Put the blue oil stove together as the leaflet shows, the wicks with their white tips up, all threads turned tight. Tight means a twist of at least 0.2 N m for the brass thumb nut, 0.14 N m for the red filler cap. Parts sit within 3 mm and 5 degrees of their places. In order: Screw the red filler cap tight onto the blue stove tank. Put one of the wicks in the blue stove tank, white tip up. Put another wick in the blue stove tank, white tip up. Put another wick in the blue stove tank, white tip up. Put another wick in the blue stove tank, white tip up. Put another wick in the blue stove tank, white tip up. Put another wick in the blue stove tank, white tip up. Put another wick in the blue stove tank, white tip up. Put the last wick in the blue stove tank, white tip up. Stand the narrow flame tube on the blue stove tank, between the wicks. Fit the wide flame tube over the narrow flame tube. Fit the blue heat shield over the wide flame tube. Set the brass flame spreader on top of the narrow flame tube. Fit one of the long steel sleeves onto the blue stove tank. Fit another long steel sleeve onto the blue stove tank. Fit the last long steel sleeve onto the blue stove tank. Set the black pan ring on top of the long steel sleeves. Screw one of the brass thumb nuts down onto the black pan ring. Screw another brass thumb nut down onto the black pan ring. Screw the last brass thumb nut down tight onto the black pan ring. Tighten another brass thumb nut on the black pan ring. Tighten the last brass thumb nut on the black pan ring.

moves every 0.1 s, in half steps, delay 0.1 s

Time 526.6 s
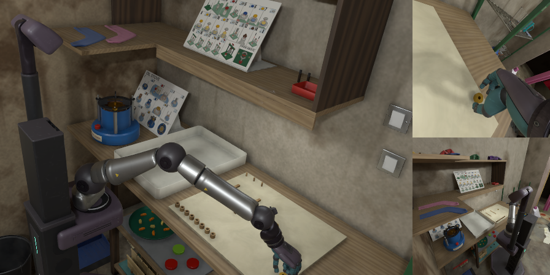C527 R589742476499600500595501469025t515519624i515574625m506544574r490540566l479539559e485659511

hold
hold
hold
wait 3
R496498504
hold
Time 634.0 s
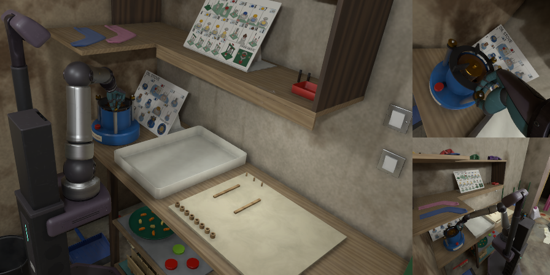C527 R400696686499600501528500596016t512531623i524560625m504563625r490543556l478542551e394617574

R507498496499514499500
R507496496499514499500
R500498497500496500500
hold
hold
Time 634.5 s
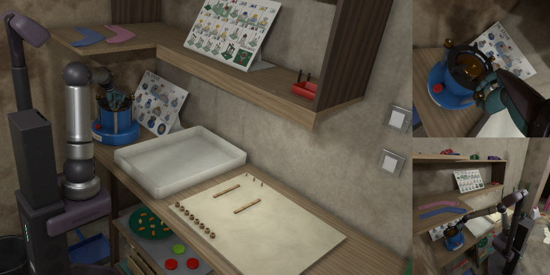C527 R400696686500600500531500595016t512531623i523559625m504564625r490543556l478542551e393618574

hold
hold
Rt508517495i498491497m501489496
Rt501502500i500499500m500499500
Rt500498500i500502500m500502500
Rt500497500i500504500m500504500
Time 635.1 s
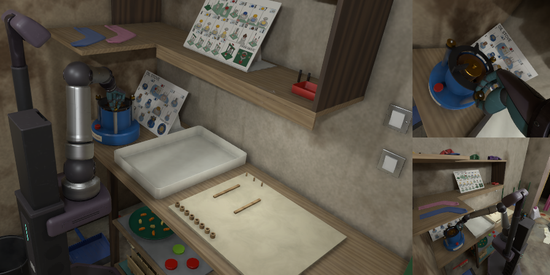C527 R400696686500600500529500596018t512529624i524560625m504565626r490543556l478542551e394617574

Rt501492500i500510500m500508500r500499502l500499501
Rt502484500i501519499m501517499r500500504l500499504
Rt502487501i500518500m502511500r500499503l500499503
Rt502493501i499509500r500498506l501499505
Ri499501500r500498505
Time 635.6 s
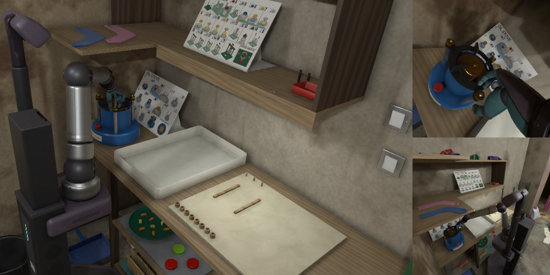C527 R400696686500600500530500595051t514514624i524581625m505580625r490542560l478540554e394617574

Ri500498500r500499505l500500503
Rr500500502l500500502
Rr500500502
R501488499
R503468497l501500501
R511458494
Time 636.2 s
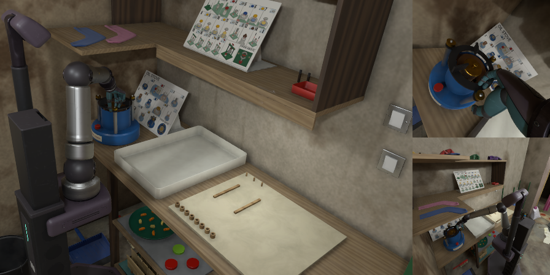C527 R400696686500600500530500595051t515514625i524579625m506580626r490540566l478540559e394617574

R527464489500496500500l500499501
R552482483500492500500
R584498475500486500500
R611506467500482500500
R627510460500480500500
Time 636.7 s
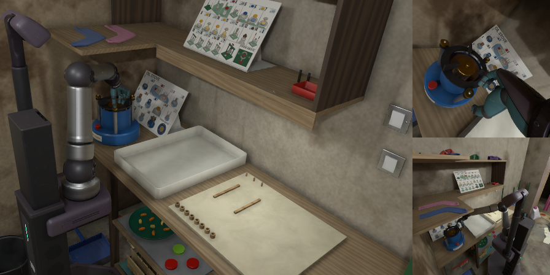C527 R407691684500600500526500597051t515514625i524579625m506580626r490540566l478539560e397616571

R633512460500480500500
R634512459501478501500
R634512459500478500500
R634512459500478500500
R625510463501480499500
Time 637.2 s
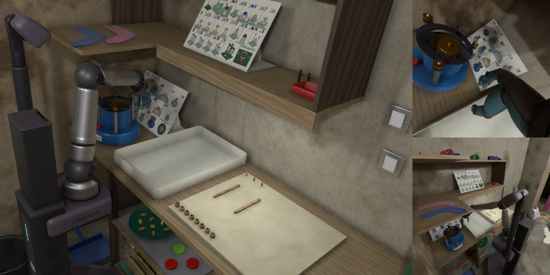C527 R436693676499600500511500599051t515514625i524579625m506580626r490540566l478539560e406616569

R606508468501482499500
R576506475501486499500
R542502484
hold
R503498497500500500500
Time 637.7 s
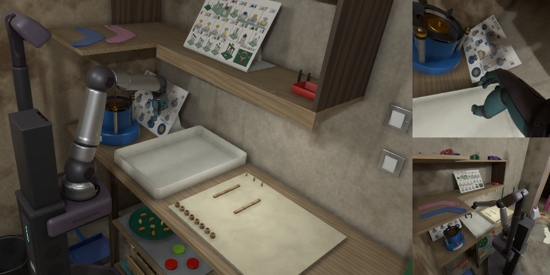C527 R456695671500600500499500600051t515514625i524579625m506580626r490540566l478539560e415618571

hold
hold
hold
hold
hold
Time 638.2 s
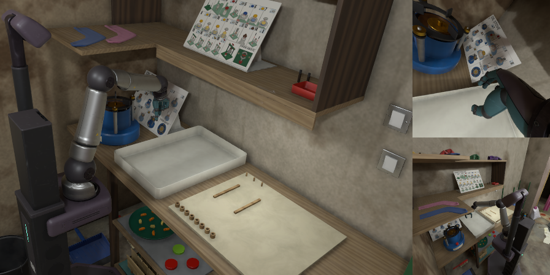C527 R457695671500600500499500600051t515514625i524579625m506580626r490540566l478539560e415618572

hold
hold
hold
hold
hold
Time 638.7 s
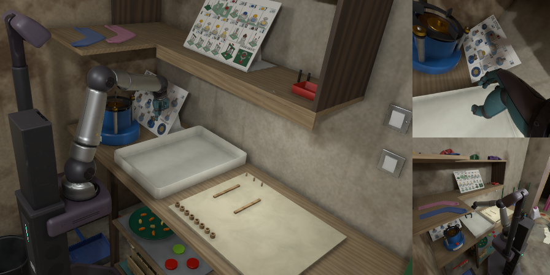C527 R457695671500600500499500600051t515514625i524579625m506580626r490540566l478539560e415618572

done
